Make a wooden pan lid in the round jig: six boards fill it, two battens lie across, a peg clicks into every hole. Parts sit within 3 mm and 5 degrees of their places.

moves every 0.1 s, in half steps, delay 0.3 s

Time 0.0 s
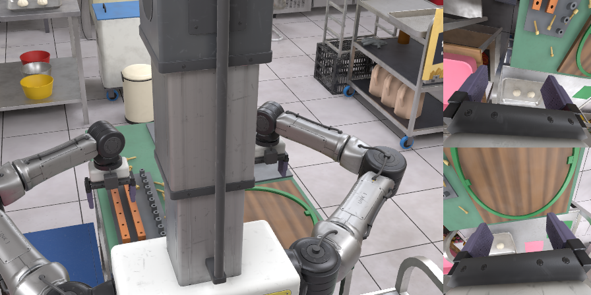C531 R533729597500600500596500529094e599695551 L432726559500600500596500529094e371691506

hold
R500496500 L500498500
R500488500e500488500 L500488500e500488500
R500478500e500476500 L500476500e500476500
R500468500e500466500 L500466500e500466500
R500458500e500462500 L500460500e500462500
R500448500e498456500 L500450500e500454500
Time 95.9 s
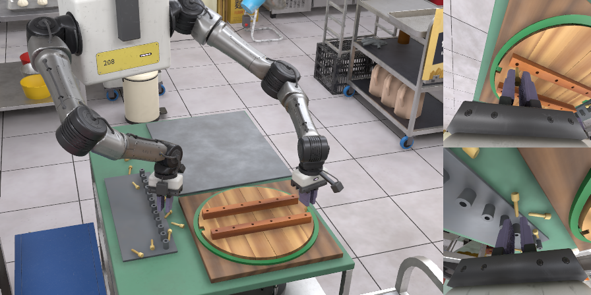C531 R459777620496598480598500479013e412687581 L567760609500600500415500447011e549696687

R514498544539510489500
R519498553550514485500
R516498548545512488500
R512498532529508493500
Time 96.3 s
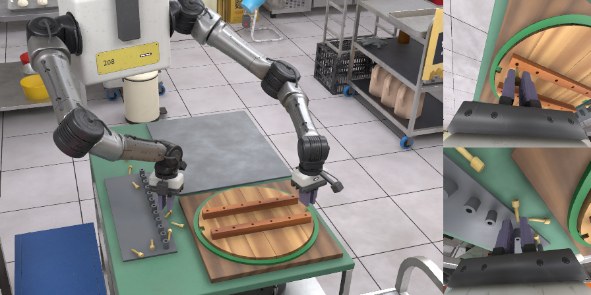C531 R461777624498600491597499475013e411688581 L567760609500600500415500447011e549696687

R507498517515504495500
hold
L500500500
hold
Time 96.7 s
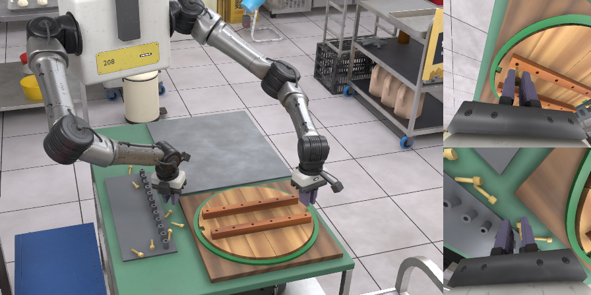C531 R464776633506598518595500468016e404693580 L567760609500600500415500447011e549696687

R500502500
R500512500
R500524500
R498532500
R498532500
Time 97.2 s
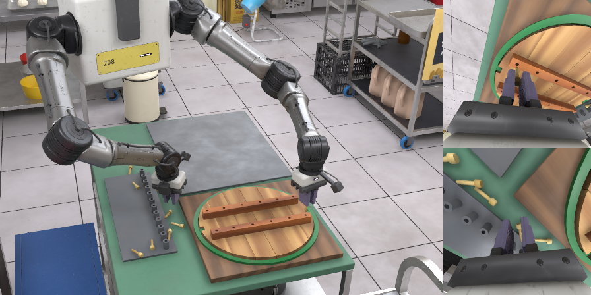C531 R464777633507598519595500468016e403693580 L567760609500600500415500447011e549696687

R500528500
R500522500500500500483
R500514500
R500508500
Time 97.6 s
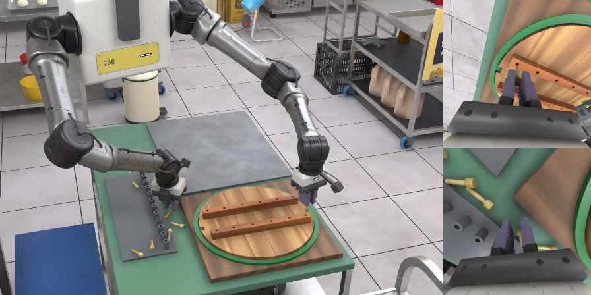C531 R464783633507598519595500468016e403697582 L567760609500600500415500447011e549696687

hold
hold
hold
hold
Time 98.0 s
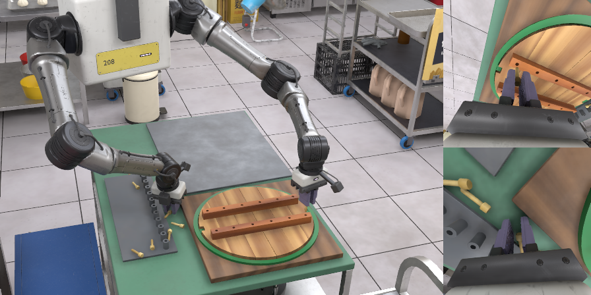C531 R464786633507598519595500468014e403699583 L567760609500600500415500447011e549696687

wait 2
R500490500e505488495
R500478500
R502462500
R500452498
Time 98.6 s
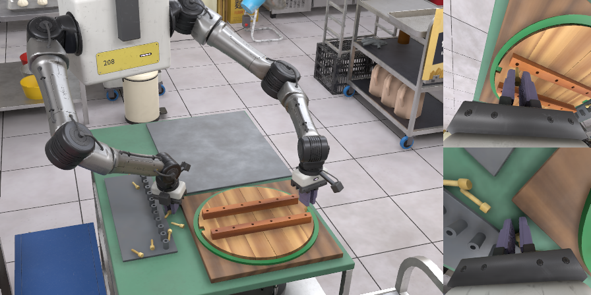C531 R464786633507598519595500468011e403699583 L567760609500600500415500447011e549696687

R491456493
R480470487
R454486469
R428496450
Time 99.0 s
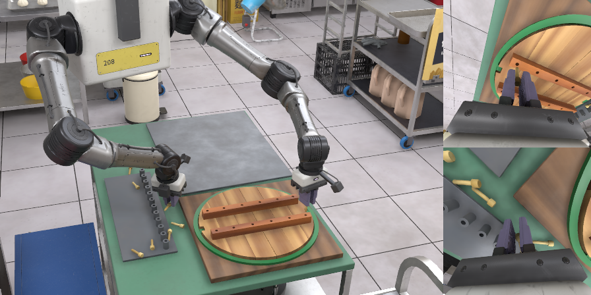C531 R464777632507598519595500468011e403694581 L567760609500600500415500447011e549696687

R414500440
R415502442e417472476
R440514458
R466526478
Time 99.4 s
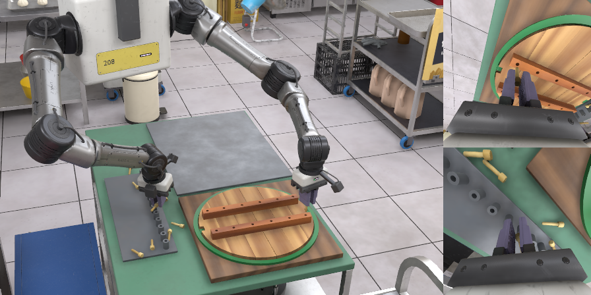C531 R452774625507598519595500468011e393689576 L567760609500600500415500447011e549696687

R486536492
R495538497
R500528500
R502516500500500500510
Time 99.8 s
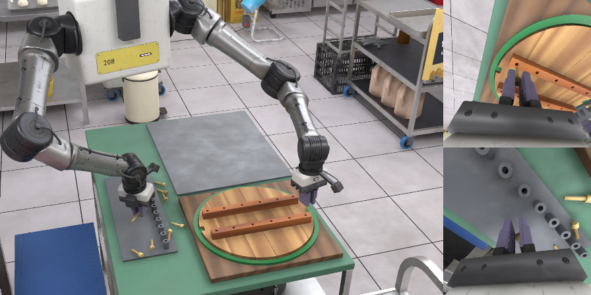C531 R441778617507598520595500468011e380687573 L567760609500600500415500447011e549696687

R502506500500500500509
R500502500
hold
hold
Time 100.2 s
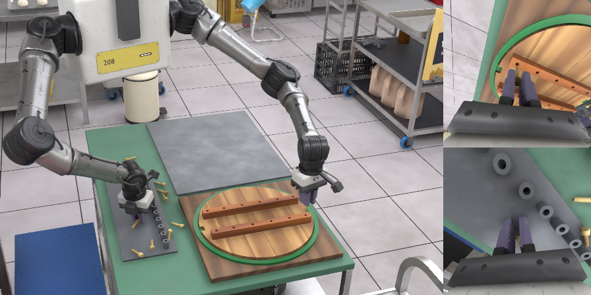C531 R441784617507598520595500468011e380690574 L567760609500600500415500447011e549696687

hold
hold
hold
R498500490496500501500 L500506500
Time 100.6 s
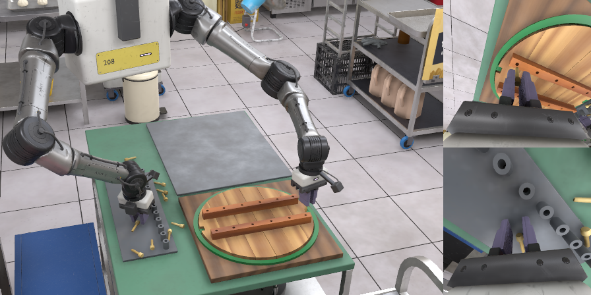C531 R441784617507598520595500468020e380690574 L567760609500600500415500447011e549696687

R495502481490500504500 L500512500
R491502473487500504500 L500518500
R491502471487500504500 L500520500
R489502469485500505500 L500524500
R489502469485500505500 L500526500
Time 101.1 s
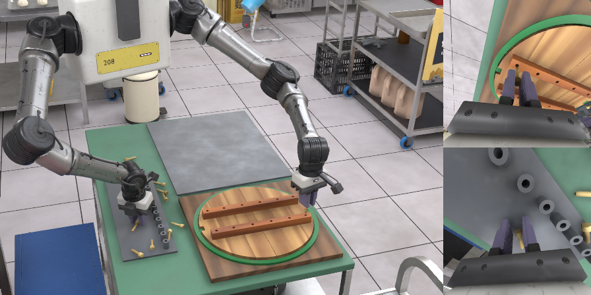C531 R440784614505599515595500468020e380690574 L567762609500600500415500447011e549696687

R491502473487500504500 L498524500
R494502477489500504480 L500518500
R496502487492500503500 L500512500
R497504496 L500506500
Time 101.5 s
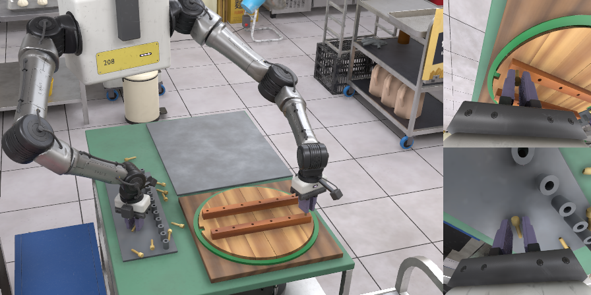C531 R438784607502600504595500468020e380689573 L567767609500600500415500447011e547698685

hold
hold
hold
hold
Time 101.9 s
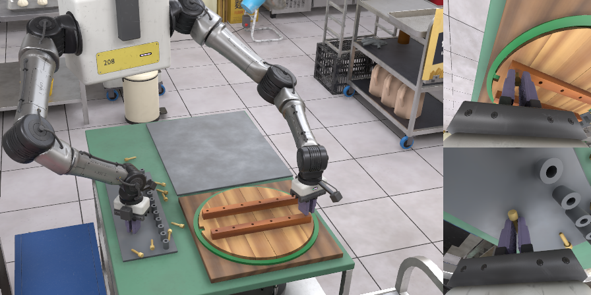C531 R437785605500600500595500468006e381688573 L567768609500600500415500447011e546699685

hold
L498504500500498500513
hold
hold
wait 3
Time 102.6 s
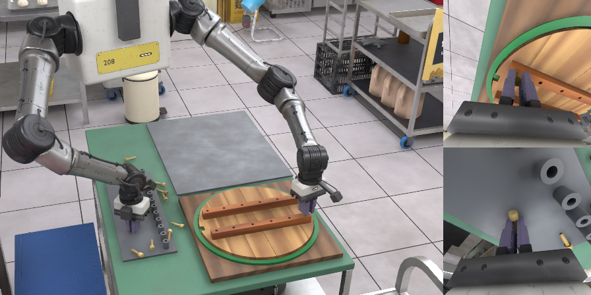C531 R437785605500600500595500468005e381688573 L567768609500600500415500447011e546699685

hold
hold
R500492500 L500492500
R500478500 L500478498
R500460500 L493476493
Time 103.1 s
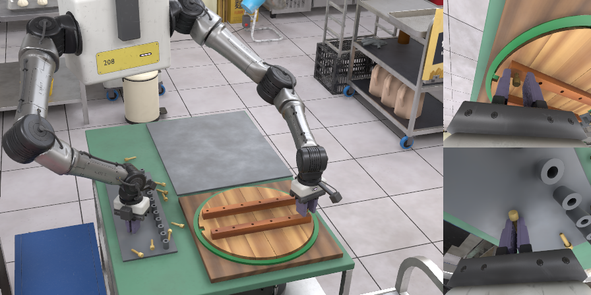C531 R437785605500600500595500468005e381688573 L567769609500600500415500447024e546699685

R500442498e493460485 L482486487
R508444499502502500500 L480504487
R524462498505506495500 L489520494
R555476499508512488500 L498528500
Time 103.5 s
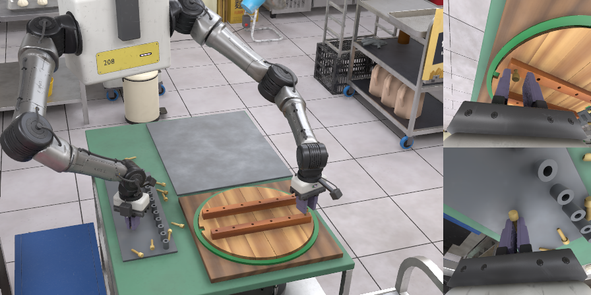C531 R437780605500600500595500468005e380686572 L566765609500600500415500447024e547698685

R586478495513520482500 L499536504
R608478493518526477500 L497536505500502500500
R622474491522528474500 L497524505
R629472494524530474500e547516512 L495504505
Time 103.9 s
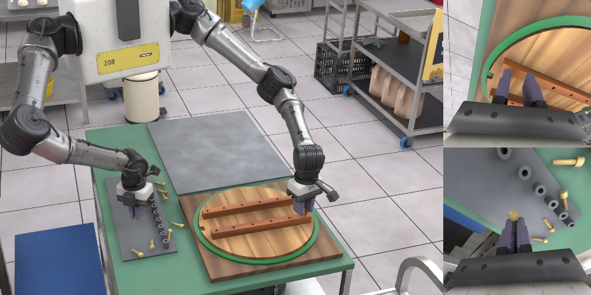C531 R443771605505600503593497463005e380680570 L564767607500600500415500447024e545699683

R630472492526530475500e551518515 L492482503499500504500
R630470492528528475500e552526521 L474460501492500514500
R632470491528528475500e555532527 L448446493482500527500
R632470491530528476500e562532532 L417444490475500541500e518502548
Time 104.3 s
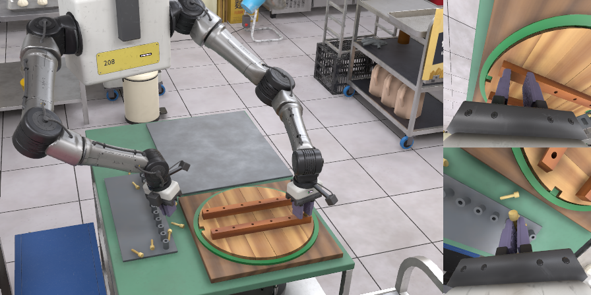C531 R468766603524596515582488444005e389683572 L563769607501600500415501447024e545700683

R630472492533526478500 L390438489468500550500
R622472491531524480500 L384432488467500554500
R602476492528520483500 L392436488468500552500
R574482493520516488500 L415448490475500543500
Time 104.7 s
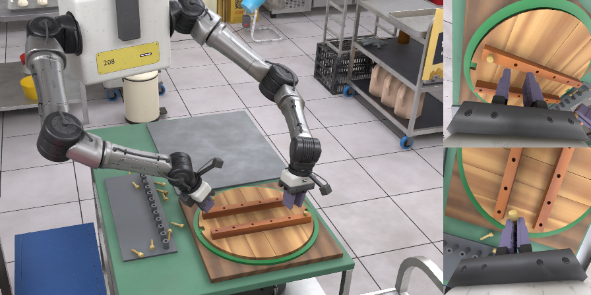C531 R497759601544585528566490426005e401689578 L552759606482598489417479448024e548700690

R542492497511510494500 L448468495484500527500
R518498499 L475484496492500514500
R506500499 L490496500
R502500498500500498500 L496500499498500502500
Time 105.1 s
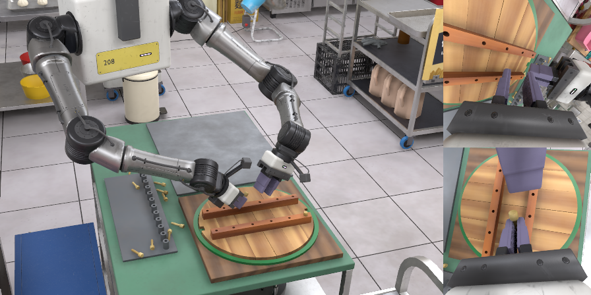C531 R519754600558573537554499416005e414696587 L530746603450581469431441457024e548705699

L500500500
R498500500
hold
hold
